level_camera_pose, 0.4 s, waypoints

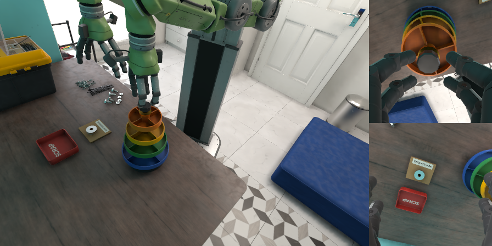R -229 347 596, 0 100 0, 92 0 -40, 126, tips 18 -74 147, 18 74 147, -18 74 147, -18 -74 147. L -73 354 456, 0 100 0, -44 1 90, 36, tips 18 26 147, 18 -26 147, -18 -26 147, -18 26 147. Base. Camera 632, 9 69 71, 99 -12 0
R443587399500600500592500460126t500500500i500500500m500500500r500500500 L482588364500600500456501590036t500500500i500500500m500500500r500500500 B500500500

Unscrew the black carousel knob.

L483595364500600500456501590017t500489500i500511500m500511500r500489500
